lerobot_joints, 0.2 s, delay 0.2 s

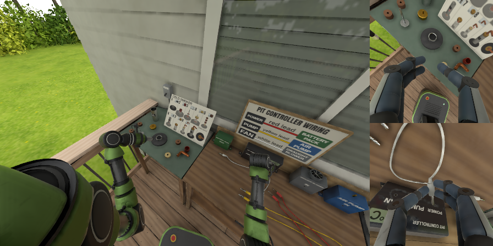R joints 4 6 106 -38 -86 -104, 564 -318 76, 28 -1 -96, -17 98 -5, 8, tips 0 -13 144, 12 12 146, -12 12 146. L joints 36 4 132 58 -105 92, 498 369 233, 57 8 -82, 30 -95 12, 23, tips 0 20 145, 12 -20 147, -12 -20 147. Torso joints 679. Base. Head 15 44. Camera 112 22 829, 69 19 -70, 26 -97 0
{"right_j1.pos": 3.7, "right_j2.pos": 6.1, "right_j3.pos": 106.3, "right_j4.pos": -38.0, "right_j5.pos": -85.9, "right_j6.pos": -104.1, "right_grip.pos": 6, "right_thumb_x.pos": 0.0, "right_thumb_y.pos": -12.8, "right_thumb_z.pos": 143.8, "right_index_x.pos": 11.5, "right_index_y.pos": 12.2, "right_index_z.pos": 145.7, "right_middle_x.pos": -11.5, "right_middle_y.pos": 12.2, "right_middle_z.pos": 145.6, "left_j1.pos": 36.5, "left_j2.pos": 4.0, "left_j3.pos": 131.5, "left_j4.pos": 57.6, "left_j5.pos": -105.0, "left_j6.pos": 92.3, "left_grip.pos": 18, "left_thumb_x.pos": 0.0, "left_thumb_y.pos": 20.5, "left_thumb_z.pos": 145.1, "left_index_x.pos": 11.5, "left_index_y.pos": -19.8, "left_index_z.pos": 146.6, "left_middle_x.pos": -11.5, "left_middle_y.pos": -19.8, "left_middle_z.pos": 146.6, "t1.pos": 679.0, "forward.pos": 0.0, "left.pos": 0.0, "turn_left.pos": 0.0, "pan.pos": 15.1, "tilt.pos": 44.1}

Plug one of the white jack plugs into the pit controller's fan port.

{"right_j1.pos": 11.8, "right_j2.pos": 14.2, "right_j3.pos": 96.9, "right_j4.pos": -36.3, "right_j5.pos": -98.9, "right_j6.pos": -101.1, "right_grip.pos": 0, "right_thumb_x.pos": 0.0, "right_thumb_y.pos": -1.4, "right_thumb_z.pos": 139.0, "right_index_x.pos": 11.5, "right_index_y.pos": 1.7, "right_index_z.pos": 141.7, "right_middle_x.pos": -11.5, "right_middle_y.pos": 1.9, "right_middle_z.pos": 141.6, "left_j1.pos": 36.5, "left_j2.pos": 4.0, "left_j3.pos": 131.6, "left_j4.pos": 57.6, "left_j5.pos": -105.1, "left_j6.pos": 92.3, "left_grip.pos": 18, "left_thumb_x.pos": 0.0, "left_thumb_y.pos": 20.7, "left_thumb_z.pos": 145.2, "left_index_x.pos": 11.5, "left_index_y.pos": -20.0, "left_index_z.pos": 146.1, "left_middle_x.pos": -11.5, "left_middle_y.pos": -20.0, "left_middle_z.pos": 146.1, "t1.pos": 679.0, "forward.pos": 0.0, "left.pos": 0.0, "turn_left.pos": 0.0, "pan.pos": 15.1, "tilt.pos": 44.1}
